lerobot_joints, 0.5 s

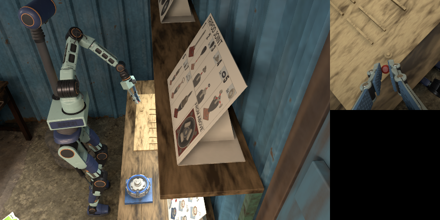R joints -87 56 -56 121 -126 -27 35, 426 205 890, 31 -22 -93, -60 -80 -1, 17. Torso joints 420. Base. Camera 434 -1378 2135, 9 75 -65, 99 -14 -2
{"j1.pos": -86.7, "j2.pos": 56.3, "j3.pos": -56.5, "j4.pos": 120.6, "j5.pos": -125.6, "j6.pos": -27.2, "j7.pos": 34.7, "grip.pos": 13, "t1.pos": 419.6, "forward.pos": 0.0, "left.pos": 0.0, "turn_left.pos": 0.0}

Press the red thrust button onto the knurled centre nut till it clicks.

{"j1.pos": -71.3, "j2.pos": 44.4, "j3.pos": -52.9, "j4.pos": 132.3, "j5.pos": -123.4, "j6.pos": -17.5, "j7.pos": 18.1, "grip.pos": 0, "t1.pos": 420.4, "forward.pos": -0.1, "left.pos": 0.0, "turn_left.pos": 0.0}
